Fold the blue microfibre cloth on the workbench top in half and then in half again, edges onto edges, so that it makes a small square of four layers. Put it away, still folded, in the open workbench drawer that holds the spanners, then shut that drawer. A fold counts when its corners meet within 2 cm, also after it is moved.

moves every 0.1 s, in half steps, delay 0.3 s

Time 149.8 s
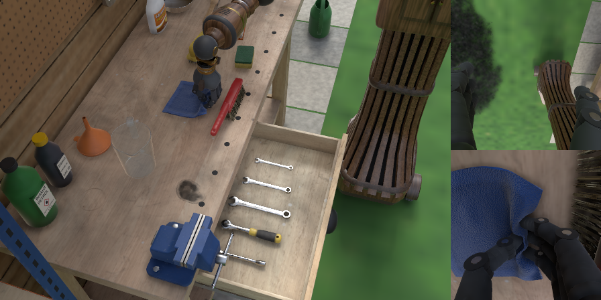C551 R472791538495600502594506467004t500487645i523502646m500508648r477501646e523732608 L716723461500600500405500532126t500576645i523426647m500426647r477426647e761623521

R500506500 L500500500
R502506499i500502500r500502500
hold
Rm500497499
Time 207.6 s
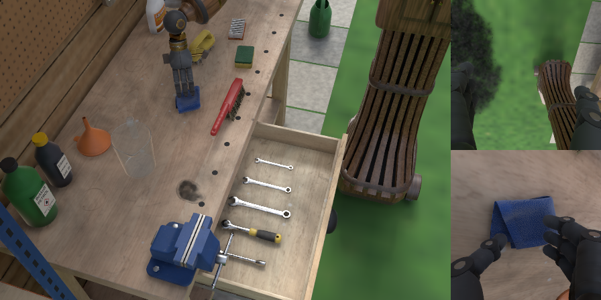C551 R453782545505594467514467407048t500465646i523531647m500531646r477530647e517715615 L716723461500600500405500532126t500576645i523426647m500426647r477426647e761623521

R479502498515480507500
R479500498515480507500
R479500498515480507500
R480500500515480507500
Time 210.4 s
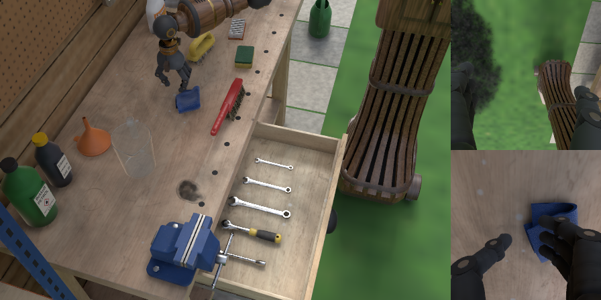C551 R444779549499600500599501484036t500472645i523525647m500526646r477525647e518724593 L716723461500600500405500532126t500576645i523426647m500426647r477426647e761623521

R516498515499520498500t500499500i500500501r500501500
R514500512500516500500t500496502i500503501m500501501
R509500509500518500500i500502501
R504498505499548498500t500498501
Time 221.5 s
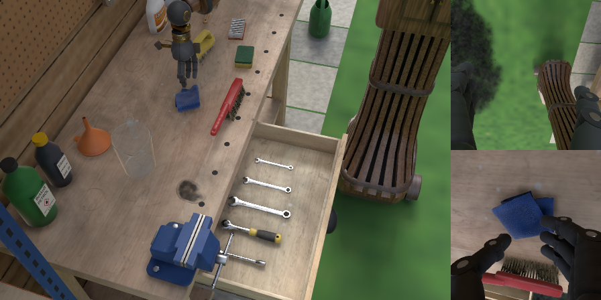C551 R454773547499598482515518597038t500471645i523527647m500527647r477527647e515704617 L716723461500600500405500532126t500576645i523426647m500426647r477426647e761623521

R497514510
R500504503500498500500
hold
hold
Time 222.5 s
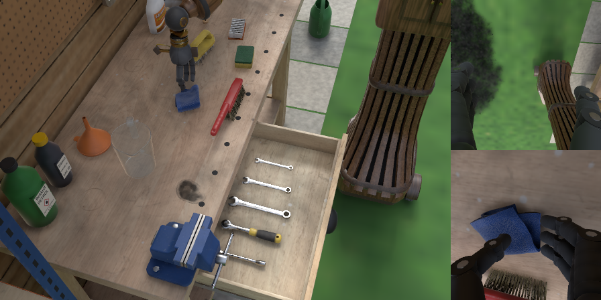C551 R452781552500598482512518598038t500471645i523527647m500527647r477527647e516709618 L716723461500600500405500532126t500576645i523426647m500426647r477426647e761623521

hold
hold
R497516507498502501500
R495532511498502504500
R497536510
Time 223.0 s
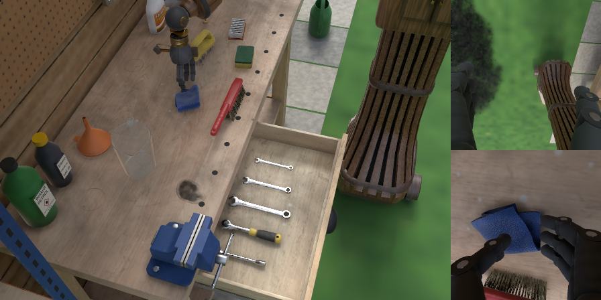C551 R452780552500598482512518598038t500471645i523527647m500527647r477527647e516709618 L716723461500600500405500532126t500576645i523426647m500426647r477426647e761623521

R497532507498500501500
R498528501498500501500
R500524500
R500514500
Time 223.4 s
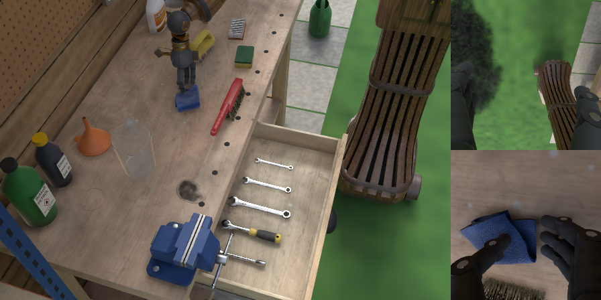C551 R451787554498598481512519597038t500471645i523527647m500527647r477527647e517711619 L716723461500600500405500532126t500576645i523426647m500426647r477426647e761623521

Rm500501500
R500508500
Rm500502500
Rt500504500i500497500m500497500r500496500
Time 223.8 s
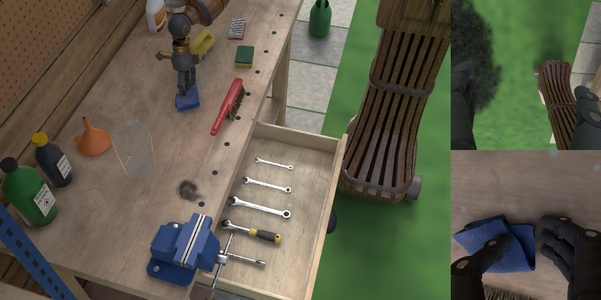C551 R451790554497598481512520597037t500471645i523527646m500526647r477527646e518715618 L717723461500600500405500532126t500576645i523426647m500426647r477426647e761623521

Ri500496500m500496500
Rt500505500m500496500r500496500
Rt500505500i500496500m500496500r500496500
Rt500505500i500496500m500496500r500496500
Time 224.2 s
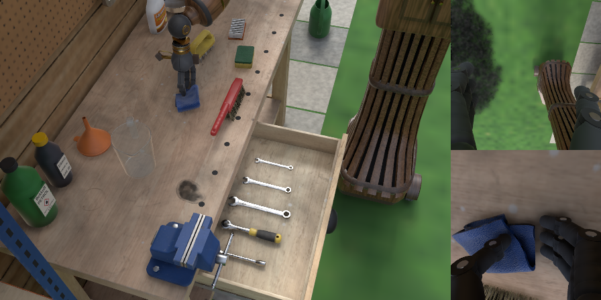C551 R451790554497598481512519597036t500472645i523526646m500525646r477525646e518715618 L716723461500600500405500532126t500576645i523426647m500426647r477426647e761623521

Rt500505500m500496500r500496500
Rt500505500i500497501m500496501r500496501
Rt500505500i500497501m500496501r500496501
Rt500505500i500496501m500496501r500496501
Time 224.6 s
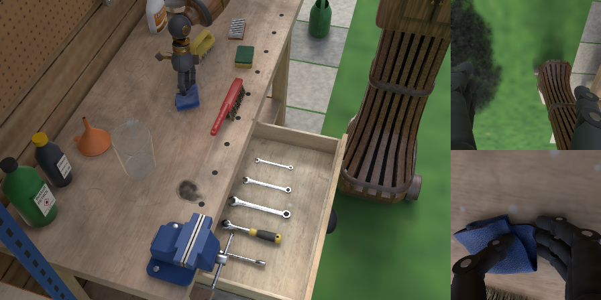C551 R451790554497598481512520597027t500476645i523521646m500520646r477521646e518715618 L716723461500600500405500532126t500576645i523426647m500426647r477426647e761623521

R501504502t500506500i500495500m500495500r500495500
Rt500506500i500495500m500494500r500494500
Rt500506500i500495500m500494500r500494500
Rt500501499i500495500m500494499r500494499
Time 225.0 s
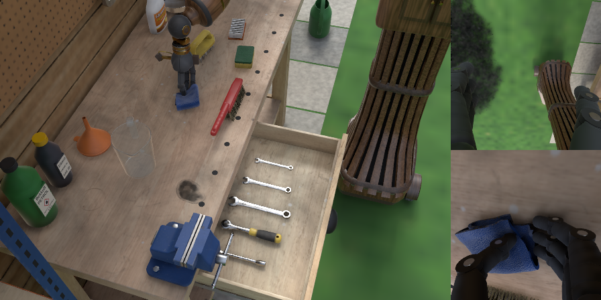C551 R451790554497598480512520597020t500479645i523517647m500516647r477516647e518715618 L716723461500600500405500532126t500576645i523426647m500426647r477426647e761623521

Ri500495500m500493499r500494499
Ri500495500m500494500r500494500
Ri500495500m500495500r500495500
Ri500495500m500494500r500495500
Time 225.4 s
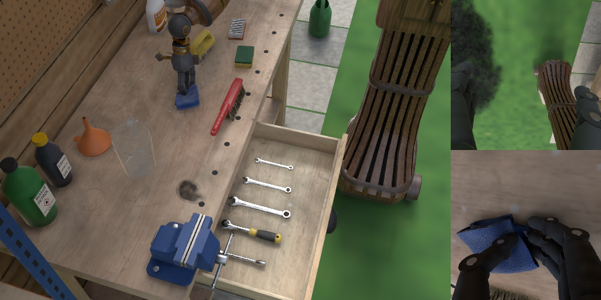C551 R451790554497598480512520597013t500481646i523512647m500511647r477511647e518715618 L716723461500600500405500532126t500576645i523426647m500426647r477426647e761623521

Rt500501500i500494500m500493500r500494500
Ri500494500m500494499
Ri500499500m500498499r500499500
Rt500506499i500498499m500496498r500498499
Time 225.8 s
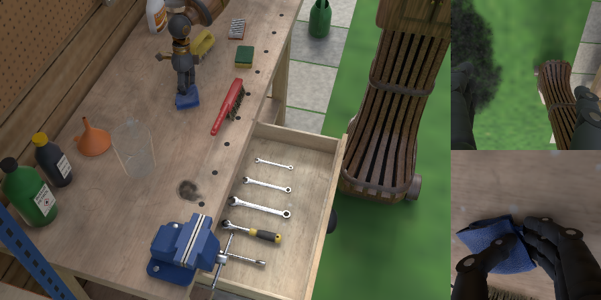C551 R451790554497598480512520597008t500479645i523506647m500505647r477504647e518715618 L716723461500600500405500532126t500576645i523426647m500426647r477426647e761623521

Rt500508498i500498498m500496498r500497498
hold
hold
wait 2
R500492500
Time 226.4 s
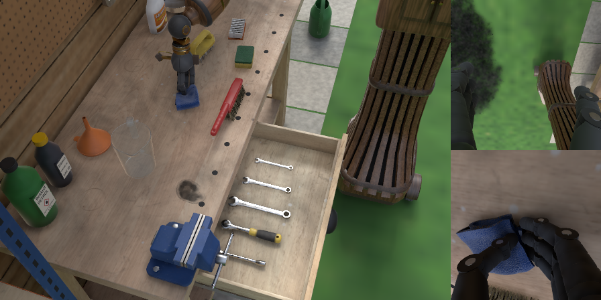C551 R451790554497598480512520597004t500480645i523502646m500502647r477500646e518715618 L716723461500600500405500532126t500576645i523426647m500426647r477426647e761623521

R500480497
R501470494
R501466494m500496498
R501464494
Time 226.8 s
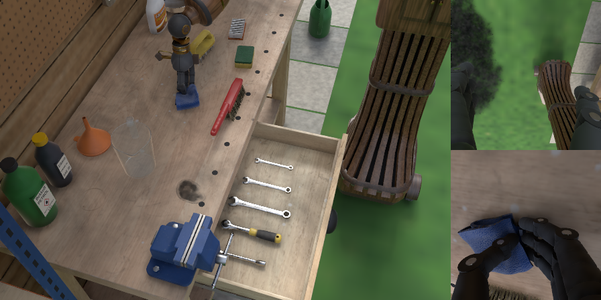C551 R451790554497598480512520597002t500482645i523501645m500502647r477499646e518715618 L716723461500600500405500532126t500576645i523426647m500426647r477426647e761623521

R502470496
R500482497
hold
hold
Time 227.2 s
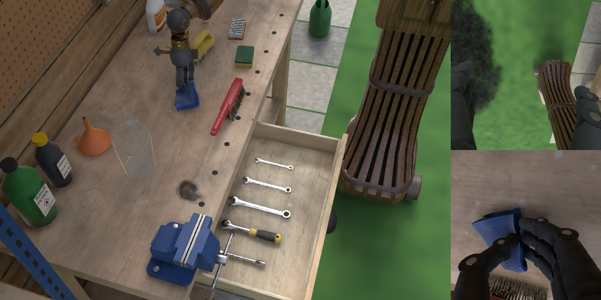C551 R451782552497598481512519597002t500482645i523501645m500502647r477499645e516709619 L716723461500600500405500532126t500576645i523426647m500426647r477426647e761623521

hold
hold
R503486493
R507474485504498499500
R511464477507496500500
